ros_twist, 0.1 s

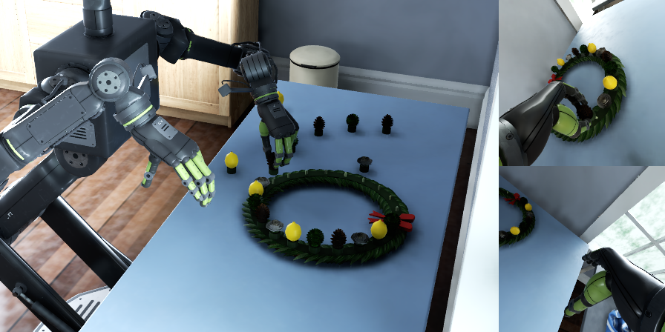R 382 -412 1075, 0 0 -100, 100 0 0, 96, tips 15 -12 123, 21 106 124, 4 106 125, -13 107 122, -28 104 102. L 412 94 871, 1 0 -100, -79 62 0, 25, tips 15 -27 124, 24 -68 125, 6 -67 125, -10 -42 56, -22 -42 51. Base. Camera 847 -1455 1775, -26 83 -50, 95 31 2

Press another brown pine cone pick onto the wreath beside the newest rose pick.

right_twist: {linear: {x: 0.000, y: 0.000, z: 0.000}, angular: {x: 0.00, y: 0.00, z: 0.00}}
right_gripper: {position: 0.096}
right_thumb: {thumb_x: 0.000, thumb_y: 0.000, thumb_z: 0.000}
right_index: {index_x: 0.000, index_y: 0.000, index_z: 0.000}
right_middle: {middle_x: 0.000, middle_y: 0.000, middle_z: 0.000}
right_ring: {ring_x: 0.000, ring_y: 0.000, ring_z: 0.000}
right_little: {little_x: 0.000, little_y: 0.000, little_z: 0.000}
left_twist: {linear: {x: 0.008, y: -0.003, z: -0.052}, angular: {x: 0.00, y: 0.00, z: 0.00}}
left_gripper: {position: 0.010}
left_thumb: {thumb_x: 0.000, thumb_y: 0.000, thumb_z: 0.000}
left_index: {index_x: 0.000, index_y: 0.000, index_z: 0.000}
left_middle: {middle_x: 0.000, middle_y: 0.000, middle_z: 0.000}
left_ring: {ring_x: 0.000, ring_y: 0.000, ring_z: 0.000}
left_little: {little_x: 0.000, little_y: 0.000, little_z: 0.000}
cmd_vel: {linear: {x: 0.000, y: 0.000}, angular: {z: 0.00}}
